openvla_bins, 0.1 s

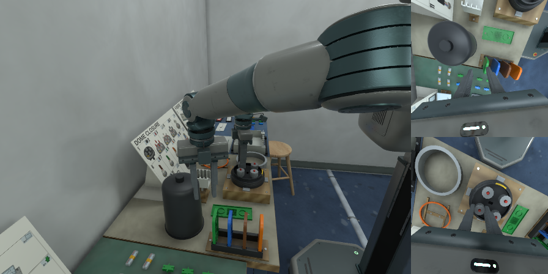R 156 112 935, 4 91 42, 5 42 -91, 29. L -1 162 629, 5 91 41, 99 -10 11, 40. Base. Camera 601, -4 -91 -41

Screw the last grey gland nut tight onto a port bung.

128 128 128 130 166 145 38 128 128 128 128 128 128 80 128 128 128
